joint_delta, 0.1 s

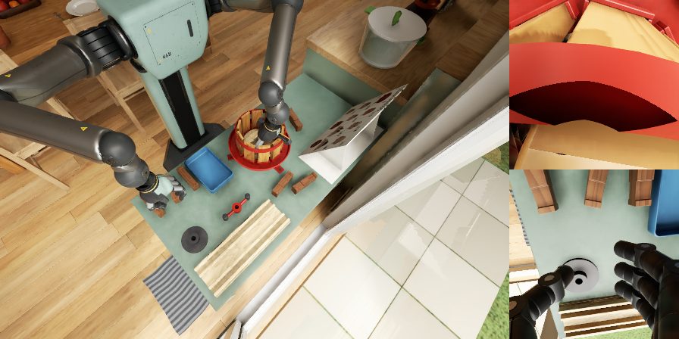R joints 124 60 -127 104 -75 18 42, 503 -367 164, 1 10 -99, 0 99 10, 40, tips 0 -30 145, 23 28 147, 0 28 147, -23 28 146. L joints 110 7 -128 83 -60 37 -95, 529 55 94, -23 -1 -97, 17 -98 -3, 85, tips 0 59 145, 23 -61 146, 0 -43 147, -23 -42 147. Torso joints 656. Base. Camera 883 -359 912, -31 33 -89, 70 71 2

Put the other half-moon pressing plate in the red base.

R500500500501500500500499t500500499i500500500m500500500r500500500 L515504506508492509500509t500505500i500496500m500494500r500494500 B500500500
